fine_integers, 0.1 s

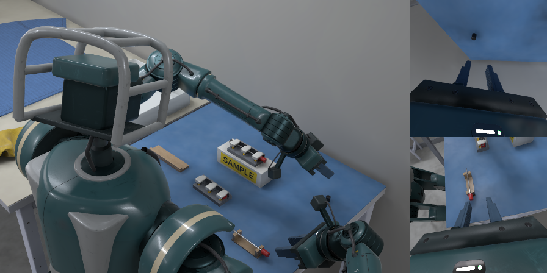R 322 -231 58, 2 74 -67, 100 -1 1, 34. L 566 -148 93, 63 -29 -72, 42 91 0, 34. Base. Camera -354 -643 903, 57 57 -58, 71 -70 2
32205,-23123,5797,-17377,-17235,-7818,3420,56552,-14839,9348,5154,23219,-2066,3439,0,0,0

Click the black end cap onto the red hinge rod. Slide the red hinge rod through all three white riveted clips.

32213,-23114,5814,-17374,-17230,-7825,3420,56936,-15216,8287,5169,23109,-2107,3439,-3,0,0
